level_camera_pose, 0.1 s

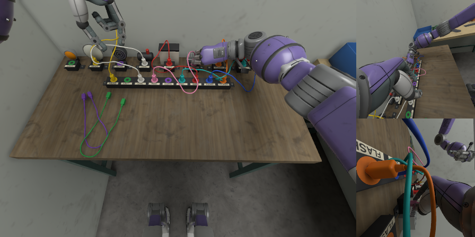R 78 436 511, -49 64 60, -86 -22 -46, 0, tips 11 41 122, 16 63 127, 7 45 63, -10 43 56. L -158 222 322, 12 96 -24, -89 0 -45, 15, tips 15 -26 124, 15 -68 125, 6 -43 74, -10 -40 66. Base. Head 0 62. Camera 483, 0 88 47, 100 0 0
R519609378451564560414478454000t500500500i500500500m500500500r500500500 L461556331512596476411500455015t500500500i500500500m500500500r500500500 B500500500 E500500

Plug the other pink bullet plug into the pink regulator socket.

R520607377452564560414478454000t499501499i499502500r500499501 L460557337519595474418501443014r500500499
